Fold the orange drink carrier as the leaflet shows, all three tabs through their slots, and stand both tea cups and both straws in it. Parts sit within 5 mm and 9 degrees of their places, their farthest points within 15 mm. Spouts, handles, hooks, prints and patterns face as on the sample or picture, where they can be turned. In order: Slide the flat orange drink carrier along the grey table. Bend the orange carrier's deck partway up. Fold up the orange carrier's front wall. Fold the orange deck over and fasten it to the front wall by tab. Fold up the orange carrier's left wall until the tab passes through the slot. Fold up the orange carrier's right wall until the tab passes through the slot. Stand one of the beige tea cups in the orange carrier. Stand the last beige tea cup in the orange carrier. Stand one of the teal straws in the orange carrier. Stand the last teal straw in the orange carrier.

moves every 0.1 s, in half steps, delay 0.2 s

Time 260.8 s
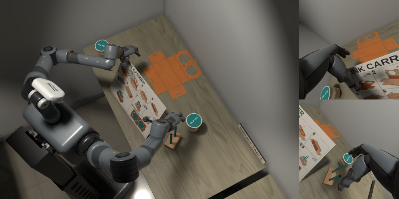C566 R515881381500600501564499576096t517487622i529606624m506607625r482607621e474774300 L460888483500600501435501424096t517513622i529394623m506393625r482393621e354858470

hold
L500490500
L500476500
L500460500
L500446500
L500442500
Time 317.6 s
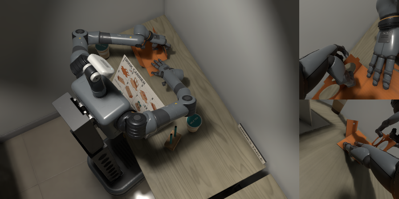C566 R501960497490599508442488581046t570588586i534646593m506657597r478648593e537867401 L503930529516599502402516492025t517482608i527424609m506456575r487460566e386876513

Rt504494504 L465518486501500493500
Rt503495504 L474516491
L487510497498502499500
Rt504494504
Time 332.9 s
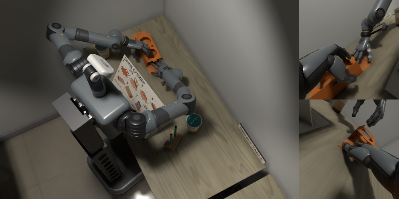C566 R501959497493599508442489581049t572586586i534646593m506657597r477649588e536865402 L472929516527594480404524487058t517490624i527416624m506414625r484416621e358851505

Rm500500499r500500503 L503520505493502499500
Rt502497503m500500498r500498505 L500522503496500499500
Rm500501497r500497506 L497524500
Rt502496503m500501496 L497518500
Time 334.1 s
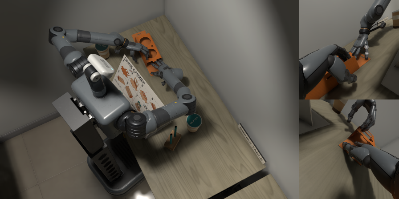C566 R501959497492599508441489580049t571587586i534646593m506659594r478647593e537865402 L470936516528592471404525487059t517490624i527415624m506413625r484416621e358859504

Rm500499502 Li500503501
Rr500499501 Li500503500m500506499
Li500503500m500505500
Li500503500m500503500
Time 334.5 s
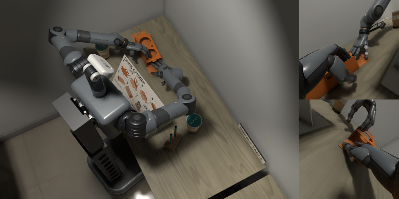C566 R500959497492599507442489580048t571587586i534646593m506657596r478647594e537865402 L470936516528592471404525487057t517490624i527415625m506417624r484416621e358859504

Li500503499
Rm500498502r500501500
L497506500497498503500m500501500
L498504499496496502500
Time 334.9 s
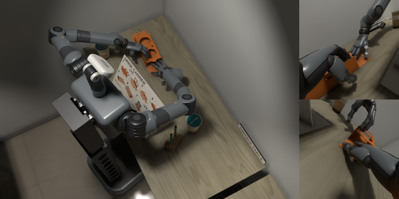C566 R500959497492599507442489580048t571587586i534646593m506657596r478647594e537865402 L470936516528592471404525487055t517490624i527417625m506418624r484416621e358859504

L500502500496494499500i500499500m500499500
Rr500501499 L498502499496494499500i500498501m500497501r500501500
Rt502496503m500498503 L498502499494494500500
L498502499494494500500i500499500m500498500r500502500
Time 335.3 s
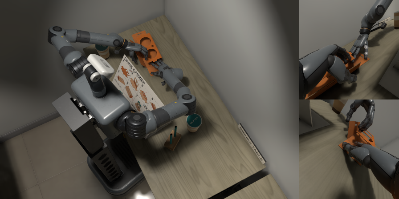C566 R500959497492599508442489581048t571587586i534646593m506657596r478647594e537865402 L470937515529591470405525483054t517490624i527418624m506419624r484415621e358858504

Rr500501499 L497502500496494499500
L497502500496496499500r500503499
hold
hold
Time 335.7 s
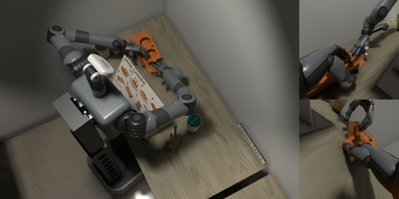C566 R500959497492599507442489581048t571587586i534646593m506657596r478648593e537865402 L469936514531590468406524478056t517490624i527417625m506416625r484415621e357857504

Rr500500499
Lr500504500
Rm500498504r500501498
hold
Rt503495502
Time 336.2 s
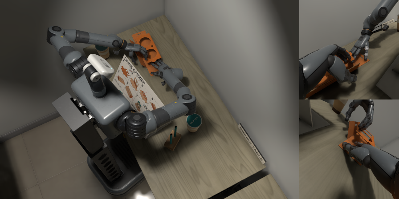C566 R500959497492599508442489580048t571587586i534646593m506657597r478647594e537865402 L469936514531589468406525478056t517490624i527417625m506416624r484415621e357857503

Rr500501496 L503504503r500504500
R508528499 L509504505504500501500
R508530499t502496503m500498502r500502495 L515504507509502502500
Rt502496503r500500498 L516504509510504503500
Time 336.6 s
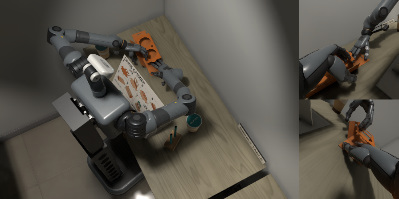C566 R500959497492599508442489580048t571587586i534646593m506657597r478647594e537865402 L469937514531590468406524478056t517490624i527417625m506416624r484416621e357857504

L516506509510504503500
Rr500498504 L516506509510504501500
L516506509510504501500r500499501e513502509
Rm500498501r500499503 L518506507510504503500r500498501
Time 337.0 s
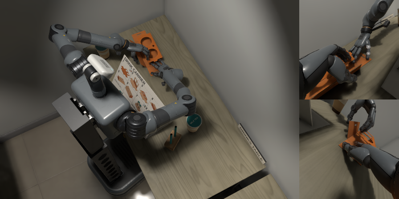C566 R500960497491599509442488580048t572586586i534646593m506656598r478647591e537866402 L472937516528593475405524482056t517490624i527417625m506416624r484419621e360856506

Rm500498501r500501500 L519504508510506503500r500498500
Rt502496504m500498501 L516504509509504502500r500498500
Rm500498500 L512504508507502501500
Rt501497504m500499499 Lr500499500
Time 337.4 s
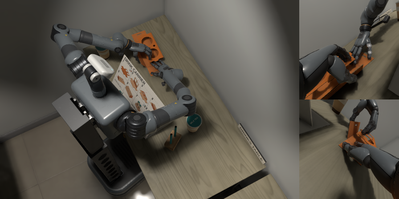C566 R500960497491599509442488581048t572586586i534646593m506656598r478647593e537866401 L476938517526595481404524488056t517490624i527417625m506417624r484418621e362857508

Rm500499499
Rm500498501 L503504503500500500500
Rm500498503
Rm500497504
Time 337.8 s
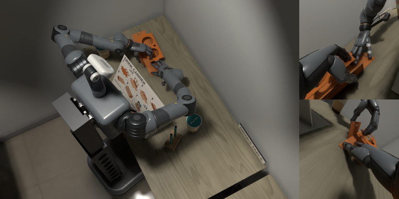C566 R500960497491599508442488581047t571588586i534646593m506656595r478648593e537866401 L477938518526595484404524489057t517490624i527417625m506417624r484416621e363859507

Rm500497505 Lt500500499
hold
Rt501496503m500497505 Lm500499501
L503506503
Rt501495504m500498504 Lt500500501
Rm500498503
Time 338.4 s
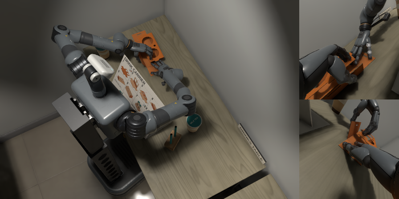C566 R500960497491599508442488581047t571588586i534646593m506656597r478648593e537866401 L477938518526595484404524489057t517490623i527417625m506416624r484416621e363859507

hold
Li500496500m500497500r500502500
R508530499 Li501492500m500487500r501509500
Rm500499501 Lm500487500
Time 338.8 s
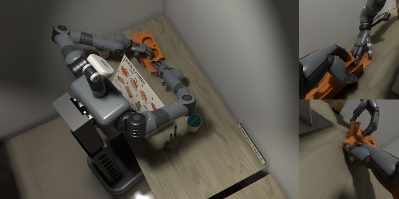C566 R500960497491599508442488581048t571587586i534646593m506656598r478648593e537866401 L477938517526595484404524489058t517491624i527417625m506416625r484416621e363860507

Li501494500m500487500r501509500
Li500496500m500487498r501509500
Rm500499500 Li500496500m500487498r501508500
Rm500500499 Li500496500m500487497r501508500
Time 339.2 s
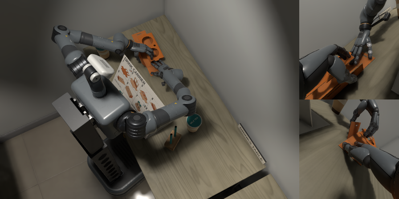C566 R500959497491599509442488581048t571587586i534646593m506656598r478648593e537866401 L477938517526595484404524489068t517491624i528409625m506402625r485425621e363860507

Rt501497503m500500499 Lm500487496r501509499
Rm500500499 Lm500489497r501510498
Rm500500498 Li500502500r501509497
Rm500500498 Li500504501m500495500r500505498
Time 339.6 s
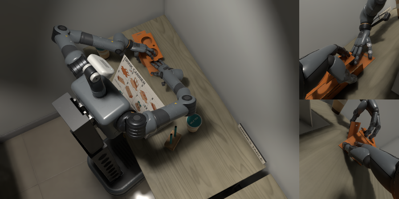C566 R500960497491599509442488581048t571587586i534646593m506656598r478648593e537866401 L477938517526595484404524489079t517491624i528404625m506386622r486434622e363860507

Rm500500497 Li499506501m500496500r500500499
Rm500501496
Rm500501496
Rm500499500 Li500499499m500495498r499493502
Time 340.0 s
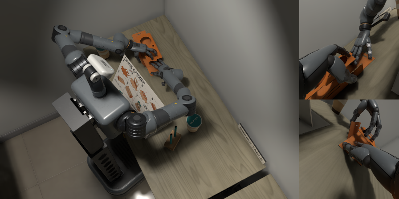C566 R500960497491599509442488581047t571587586i534646593m506656598r478648593e537866401 L477938517526595484404525489082t517491624i528406625m506378620r486440620e363860507

Rm500500502 Li500497499r499490503
Rt502495503m500500503 L497504503502500501500i500496498m500495499r499492502
L493506499504500501500m500497499r500499500
Rm500498503 L490506497504498501500i500501500r500504499
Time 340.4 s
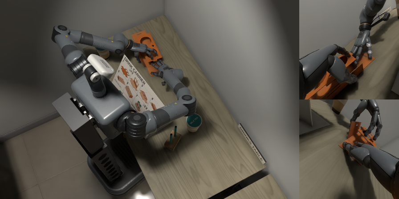C566 R500960497491599507442489581047t571588586i534646593m506657595r478648593e537866401 L477938517526595484404524489085t517491624i528406625m506372619r486433622e363860507

L488504495504498501500i500504502
Rt501496504m500498503 L491504498504500501500i499506502
Li499506502r500504499
Rt501497504m500497504 Li499507502r501506498
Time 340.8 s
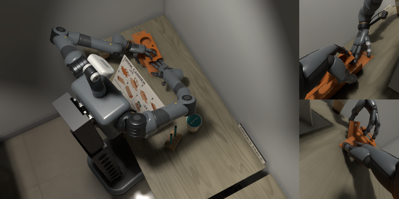C566 R500960497491599508442488581048t571587585i534646593m506658596r478648593e537866401 L475939517526596488404524489087t517490624i528403624m506369618r486432622e360861505

Rt500497504 Li499507501r501507497
Rt502495504 Lr501507497
Li500502499
Li500497498r500503499
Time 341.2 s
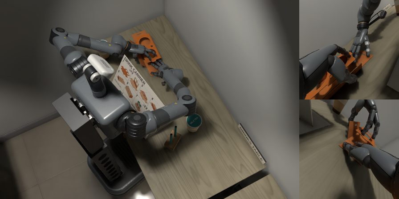C566 R500960497491599508442488580047t570588586i534646593m506657596r478647593e537866401 L474939516526596489404525490085t517490624i528408626m506369618r486435621e359861505

Rm500497504 Li501494498r500501500
Li501492498r500498501
Rr500501499 Li500495499r500496502
Li500500501r500496502
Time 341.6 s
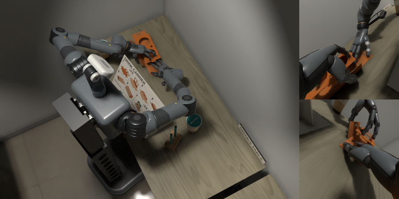C566 R500960497491599508441488580047t570588586i534646593m506657596r478647593e537866401 L474939516526596489404524490085t517490624i528408624m506369618r486437620e359861505

L502502504497500500500i500503501
Rm500497504 L502500504496500499500i499506502r500500501
L502500504496500499500i499507502r500502499
L500502503i499507502
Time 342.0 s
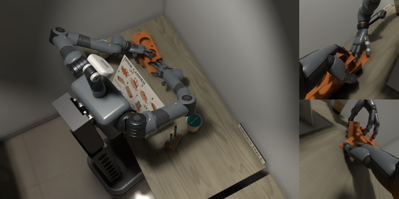C566 R500960497491599508442488580048t570587586i534646593m506657597r478648592e537866401 L474939516525596488404524490087t517490624i528403624m506369618r486432622e360861505

Rt502496504r500499501 L500502503497500500500i499507501r500503498
Lr500504498e508488506
Rt503495504m500496504 Li500502499r500505497
Li500498499r500505497
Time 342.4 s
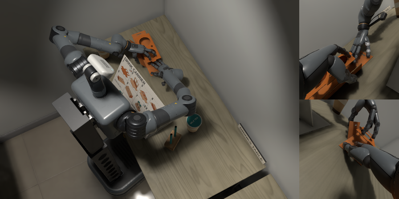C566 R500960497491599508442488580048t570587586i534646593m506657597r478648593e537866401 L474938516526595486404525489085t517490624i528409626m506369618r486433622e360858506

Rm500496505 Li501494498r500505498
Rr500501499 Li501492498r500504500
Rt504494504m500497505 Li501491498r500503501
Rr500501499 Li500497500r500503502
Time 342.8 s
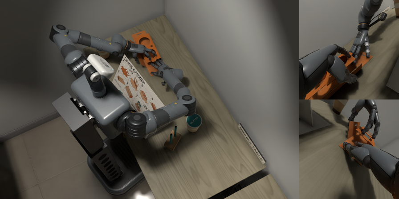C566 R500960497491599508442488580046t570588586i534646593m506656597r478647594e536866401 L474938516526595486404525489085t517490624i528408625m506369618r486435620e361857506

Li500503502r500501502
Rt506491504 Li499505502r500499501
Li499507502r500498499
Rt504493504 Li499510502r500495499
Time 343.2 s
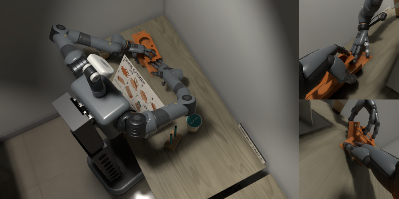C566 R500960497491599508442488580046t570588586i534646593m506657597r478648592e536866401 L474938516526595486404525489088t517490624i528401623m506369618r486436622e361857506

Rt504493504 Li499512501r499494499
Lr500495498
Rr500499500 Li500503499r500500498
Rt504494504 Li500496499r500504500
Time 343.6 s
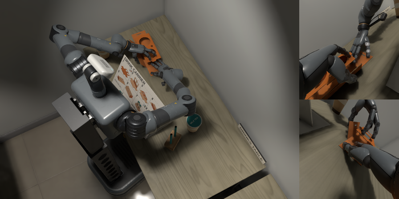C566 R500960497491599508442488580048t571587586i534646593m506656598r478648593e537866401 L474938516526595486404525489085t517490624i528408626m506369618r486432622e361857506

Rm500497503 Li501490498r500505501
Rm500497503 Lt500499499i501489498r500501501
Rr500500501 Lt502483500i500495500r500499500
Rm500497502 Lt503480500i500501501
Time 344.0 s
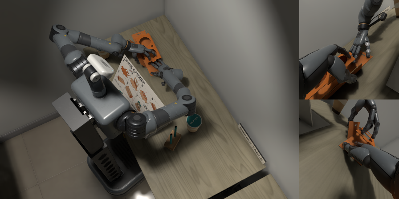C566 R500960497491599509442488580048t571587586i534646593m506656598r478646593e536866401 L474938516526595486404525489084t517490624i528409625m506369618r485431621e361857506

Rt504494504m500497502r500501500 Lt504473496r500503500
Rm500498500r500501499 Lt504475495r501507501
Rm500499499 Lt504476494i500504501
Rm500499498 Lt504477491i500505500
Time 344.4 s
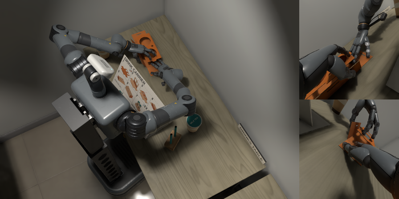C566 R500960497491599509442487580047t571587586i534646593m506655599r478647593e537866401 L474938516526595486404525489068t519472624i528404624m506369618r485429621e361857506

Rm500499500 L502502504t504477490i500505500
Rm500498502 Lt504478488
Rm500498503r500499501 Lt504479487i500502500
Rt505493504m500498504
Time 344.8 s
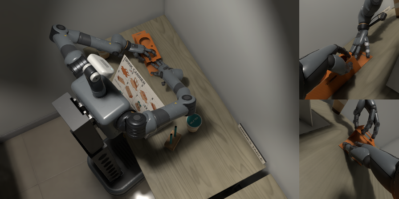C566 R500960497491599508442488580047t571588586i534646593m506655596r478648592e536866401 L474938516526595486404525489041t524447616i528408625m506369618r486433623e361857506

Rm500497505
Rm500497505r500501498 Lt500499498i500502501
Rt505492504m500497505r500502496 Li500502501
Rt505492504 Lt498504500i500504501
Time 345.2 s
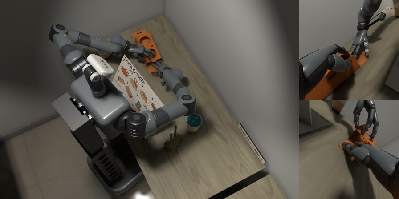C566 R500959497491599508442488581047t571588586i534646593m506656596r478647594e536866402 L473939516526595485404525489036t526440614i528405624m506369618r486431623e361857506

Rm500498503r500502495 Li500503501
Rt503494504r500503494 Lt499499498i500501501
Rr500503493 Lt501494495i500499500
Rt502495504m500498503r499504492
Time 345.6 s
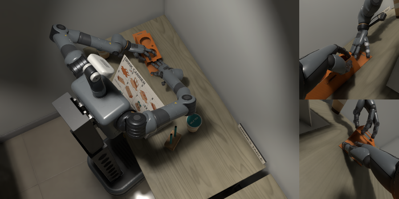C566 R500960497491599508442488581049t573586586i534646593m506656597r478646595e536866402 L474938516526595485404525489038t525444614i528408625m506369618r486431624e361857507

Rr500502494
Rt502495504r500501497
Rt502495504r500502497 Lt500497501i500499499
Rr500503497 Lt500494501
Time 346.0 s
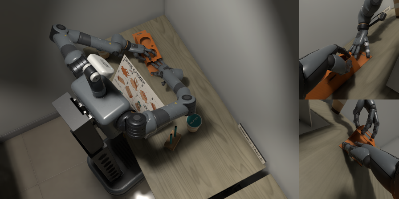C566 R500960497491599508442488581049t572586586i534646593m506657597r477650588e536866402 L474938516526595485404525489038t525442613i528407625m506369618r486431624e361857507

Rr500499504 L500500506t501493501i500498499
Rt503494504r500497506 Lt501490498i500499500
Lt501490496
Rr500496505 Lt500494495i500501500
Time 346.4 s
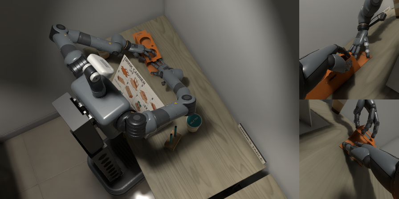C566 R500960497491599508443488581048t572587586i534646593m506657597r477652585e536866402 L474938516526595485404525489037t525441615i528406624m506369618r485430624e361856507

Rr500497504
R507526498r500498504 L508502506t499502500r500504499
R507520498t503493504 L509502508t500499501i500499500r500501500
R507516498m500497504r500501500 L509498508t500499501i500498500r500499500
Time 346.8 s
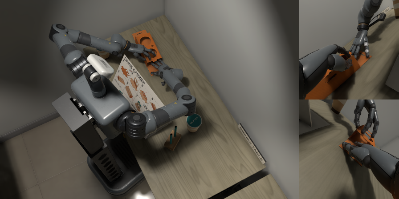C566 R500960497491599508443488581048t572587586i534646593m506657597r478647593e536866402 L473938516526595485404525490035t526439615i528406624m506369618r485429624e361856507

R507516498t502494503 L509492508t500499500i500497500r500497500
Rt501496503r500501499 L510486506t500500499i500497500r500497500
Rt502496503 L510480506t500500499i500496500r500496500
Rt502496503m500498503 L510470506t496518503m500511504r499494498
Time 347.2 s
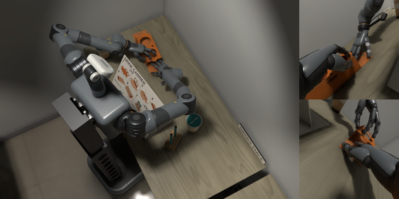C566 R500959497492599507443490581050t572585587i534646593m506656598r478647594e537864402 L474937517526595485404525489040t526443618i528404624m506369618r485428624e361856507

Rt502496502 L510456506t493527504i500500501m500517506r499493497
Rt502497502m500498502 L509456505t493533504i500503500m500518505r499492498
Rt500499502 L507464504t495531502i500504500m500512502
Rt499500502 L506476502t497521501i500504500m500507501r500497499
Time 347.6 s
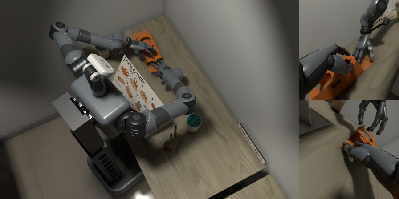C566 R501959497493599507443490581050t572585587i534646593m506656598r478648593e537864402 L476930518526595486404525489052t523458621i528401624m506379622r485421622e362852507

Rt501498502 L503490503i500504500m500505501
Rt500499501m500499501 Li500505500m500504500
Rm500499500 Li500505500m500505500
Rt500499501m500499500 L502502501i500504500m500505500
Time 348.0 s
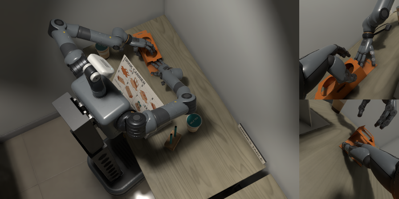C566 R501959497493599508442490581049t572586587i534646593m506656598r478648593e537864402 L477924518526596486404524489073t517488623i528406625m506392624r484416621e362847508

Rm500499499 Li500504500m500505500
Rt499500501m500500498 Li500504500m500504500
Rm500501497 L500502500i500505500m500504500
Rm500501496 Lm500504500
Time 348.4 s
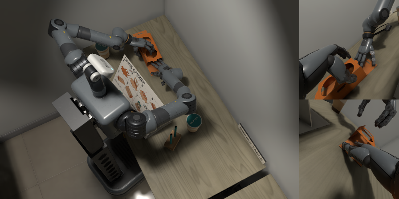C566 R501959497493599508442490581049t572586586i534646593m506656598r478648593e537864402 L477924518526595486404525489068t517490623i527412625m506399624r484416621e362847508

Rm500502495 Lm500505500
Rm500501495 L502502501m500505500
Rt499499502m500501499 Lm500505500
Rm500498505 Lm500504500
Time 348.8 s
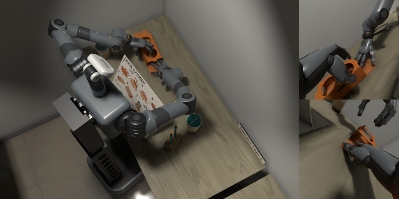C566 R501959497493600507442490581048t571587586i534646593m506657595r478648593e537864402 L477924518526595486404525489064t517490623i527416625m506403624r484416621e362847508

Rm500497507 Lm500504500
Rm500498503 Lt499502501i500498501m500507500r500501500
Rm500499502 Lt500509501i501491501m500521493r501514496
Lt500516500i502484500m500541473r502531483
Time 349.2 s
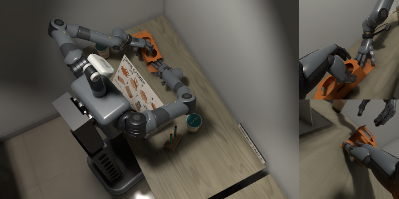C566 R501959497493600507442490581048t571587586i534646593m506658596r478648593e537864402 L477924518526595486404525489060t517490623i527416625m506409624r484416621e362847508

Lt500519498i501483499m500539457r503540461
Rm500499502 Lt500514497m500524464r502527455
Li500494499r500513469
Rm500498502 Lm500502493r500503487
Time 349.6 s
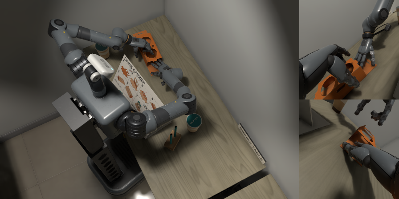C566 R501959497493600507442490581048t571587586i534646593m506657596r478648593e537864402 L477924518526595486404525489066t517508623i529398625m506453590r487454592e362847508

Lm500500495r500501494
Rt500498502 Lt500501500r500499495
R508516499m500498503 L502498504t500489502i500503501
R516518493 L502482513502504501500t500484501i499509501m500500499
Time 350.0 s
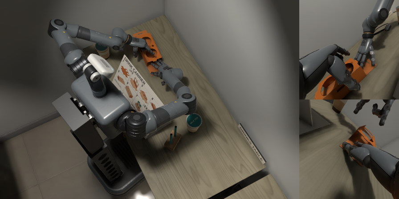C566 R501959497493600507442490581048t571587586i534646593m506657596r478648593e537864402 L477925518526595486404525489069t517512621i529396624m506456576r487460569e362847508

R524520484m500497504 L504464527505506504500t500483496i499511500
R535520475 L510454550506508505500t500486490i499510499
R543518468t502497503 L514456573506510505500t501487485
R546518465m500496505 L517466588507512504500t501489489i500506492
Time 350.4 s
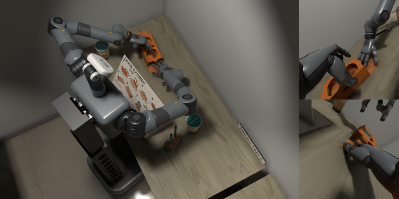C566 R502959495493599507442490581047t569589585i534646593m506658596r478648593e537864401 L477919522524596487403523492047t517495621i528408627m506456575r487459567e363843508

R544520464t503495503 L516482601507512504500t500489494i499510486
R543520465t502496503e511494478 L515500605509512505500t500493498i500511485
R542520463t503496503m500496505 L515516602509512505500t499495499i499510491
R545518462t506493504 L513536598510512506500t500500499i500501500
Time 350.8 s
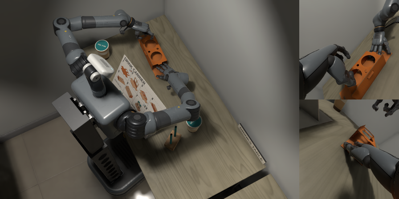C566 R510959489493599508442490581045t568590585i534646593m506657596r478648593e541865394 L480913542520597490402521502026t517481608i527419615m506456575r487459567e367848511

R542520463t505494504m500496506 L513552590510512506500t500494499i500503499m500500499r500500499
R536520467 L511560570508510506500t500500501i500503499m500499500r500501500
R529520475t506493504 L508562549506508505500t500499500i500501498m500500501
R517522486t507492504m500495506 L504552529507506504500i500504500m500500501
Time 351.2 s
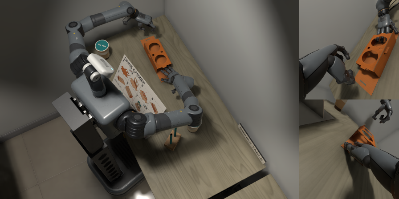C566 R517959483493599508442489581044t567591585i534646593m506657596r478648593e543865387 L482921562516599494402517514019t517476607i527425610m506456575r487459566e381862516

R510524495 L503538515506504502500t501497499i500506498m500500499r500500499
R504528501494500492500m500495506 L502520507t501491498i499512496m500501497r500500497
R504530501t507491503 Lt500501500i500501500m500500499r500499500
R503530500t507491503 Lm500500501r500500501
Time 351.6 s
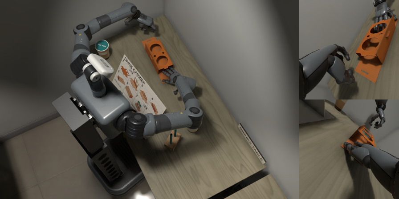C566 R519959482492599508442489581045t568590586i534646593m506657597r478648593e544866385 L483930567514599497403514518017t517476607i526429609m506456575r487460567e391869516

Rt508491504 L499502504
R501530498t508491504 Li500498501
Rt507492504 Lt500501501
Rt508490504
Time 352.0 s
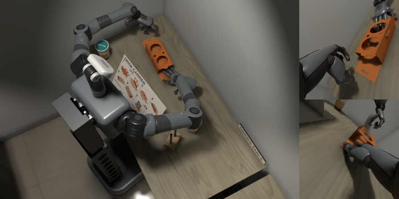C566 R519959483491599509442488581047t570588586i534646593m506656597r478648593e543867385 L483931567514599498403514519016t517477607i526431609m506456575r487460566e391869516

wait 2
Rt507491504
Rt507492504 L502504504
R501530496 L505504504
hold
R501530496t508491504
